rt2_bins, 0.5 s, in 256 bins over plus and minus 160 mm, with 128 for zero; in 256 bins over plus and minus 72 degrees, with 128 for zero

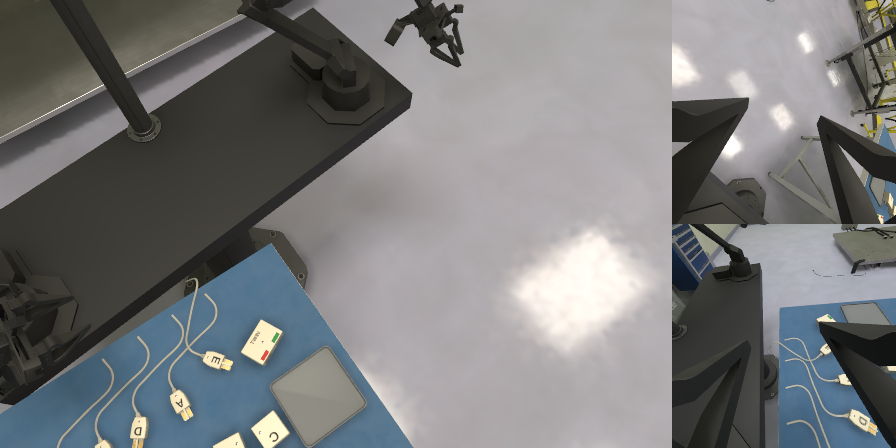R 277 -319 277, 6 87 -48, 99 0 13, 66. L 277 611 201, 73 14 -67, 50 -77 40, 66. Camera 744 -120 1127, -33 25 -91, 65 76 -2

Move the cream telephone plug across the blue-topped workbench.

0 145 147 104 116 112 150 0 128 128 128 128 128 128 0
